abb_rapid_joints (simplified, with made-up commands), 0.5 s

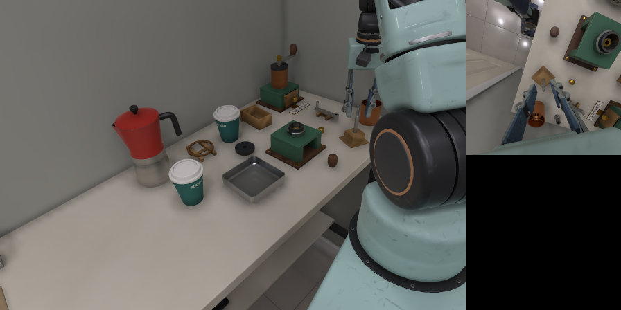R joints 45 35 -26 102 21 48 -16, 241 -448 107, 1 1 -100, 91 42 1, 36. Torso joints 407. Base. Camera 29 334 543, 53 -61 -59, -80 -60 -10
MoveAbsJ [45.4,34.9,-25.9,102.2,20.8,47.6,-16.3], v10, fine, tool0;
g_MoveTo 35.8;
Set_torso [407.4];
Set_base [0.0,0.0,0.0];

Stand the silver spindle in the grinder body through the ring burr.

MoveAbsJ [45.0,34.8,-26.1,102.5,20.5,47.0,-16.0], v10, fine, tool0;
g_MoveTo 0.0;
